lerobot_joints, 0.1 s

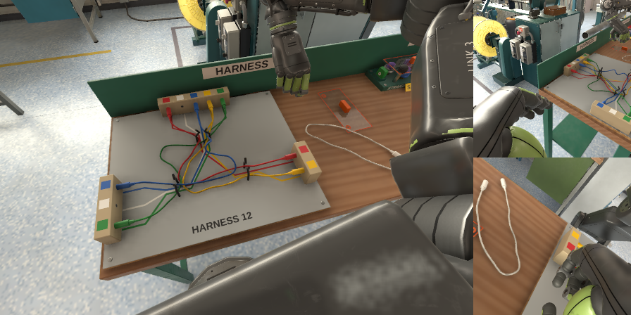R joints 110 41 -122 71 -56 111 31, 453 -337 115, 3 -9 -100, -100 9 -3, 10, tips 17 29 106, 17 66 107, 7 43 74, -10 41 66, -21 39 60. L joints -34 109 31 61 160 -96 -42, 395 457 257, -34 -51 -79, -77 64 -8, 96, tips 15 12 123, 21 -106 124, 4 -106 125, -13 -107 122, -28 -104 102. Torso joints 410. Base. Head -23 57. Camera 88 -25 486, 50 -21 -84, -39 -92 0
{"right_j1.pos": 110.4, "right_j2.pos": 40.8, "right_j3.pos": -122.5, "right_j4.pos": 71.0, "right_j5.pos": -55.6, "right_j6.pos": 110.7, "right_j7.pos": 31.3, "right_grip.pos": 11, "right_thumb_x.pos": 17.5, "right_thumb_y.pos": 29.3, "right_thumb_z.pos": 106.3, "right_index_x.pos": 17.4, "right_index_y.pos": 65.8, "right_index_z.pos": 107.3, "right_middle_x.pos": 6.5, "right_middle_y.pos": 43.0, "right_middle_z.pos": 73.9, "right_ring_x.pos": -9.7, "right_ring_y.pos": 40.6, "right_ring_z.pos": 65.9, "right_little_x.pos": -21.3, "right_little_y.pos": 38.7, "right_little_z.pos": 59.7, "left_j1.pos": -33.7, "left_j2.pos": 108.6, "left_j3.pos": 31.0, "left_j4.pos": 60.6, "left_j5.pos": 159.7, "left_j6.pos": -96.4, "left_j7.pos": -41.8, "left_grip.pos": 100, "left_thumb_x.pos": 15.0, "left_thumb_y.pos": 12.0, "left_thumb_z.pos": 123.1, "left_index_x.pos": 21.1, "left_index_y.pos": -105.7, "left_index_z.pos": 124.2, "left_middle_x.pos": 4.0, "left_middle_y.pos": -106.2, "left_middle_z.pos": 125.3, "left_ring_x.pos": -12.5, "left_ring_y.pos": -106.9, "left_ring_z.pos": 121.5, "left_little_x.pos": -28.1, "left_little_y.pos": -104.4, "left_little_z.pos": 102.2, "t1.pos": 410.4, "forward.pos": 0.0, "left.pos": 0.0, "turn_left.pos": 0.0, "pan.pos": -22.8, "tilt.pos": 56.6}

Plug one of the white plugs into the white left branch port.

{"right_j1.pos": 111.6, "right_j2.pos": 50.1, "right_j3.pos": -123.7, "right_j4.pos": 69.5, "right_j5.pos": -52.6, "right_j6.pos": 110.4, "right_j7.pos": 40.3, "right_grip.pos": 11, "right_thumb_x.pos": 17.5, "right_thumb_y.pos": 29.2, "right_thumb_z.pos": 106.3, "right_index_x.pos": 17.2, "right_index_y.pos": 65.5, "right_index_z.pos": 107.2, "right_middle_x.pos": 6.5, "right_middle_y.pos": 43.1, "right_middle_z.pos": 74.0, "right_ring_x.pos": -9.7, "right_ring_y.pos": 40.6, "right_ring_z.pos": 65.9, "right_little_x.pos": -21.1, "right_little_y.pos": 38.7, "right_little_z.pos": 59.8, "left_j1.pos": -33.8, "left_j2.pos": 108.6, "left_j3.pos": 31.0, "left_j4.pos": 60.5, "left_j5.pos": 159.8, "left_j6.pos": -96.5, "left_j7.pos": -41.9, "left_grip.pos": 100, "left_thumb_x.pos": 15.0, "left_thumb_y.pos": 11.9, "left_thumb_z.pos": 123.1, "left_index_x.pos": 21.1, "left_index_y.pos": -105.6, "left_index_z.pos": 124.2, "left_middle_x.pos": 4.0, "left_middle_y.pos": -106.2, "left_middle_z.pos": 125.3, "left_ring_x.pos": -12.6, "left_ring_y.pos": -106.9, "left_ring_z.pos": 121.5, "left_little_x.pos": -28.2, "left_little_y.pos": -104.4, "left_little_z.pos": 102.2, "t1.pos": 410.4, "forward.pos": 0.0, "left.pos": 0.0, "turn_left.pos": 0.0, "pan.pos": -22.7, "tilt.pos": 56.6}
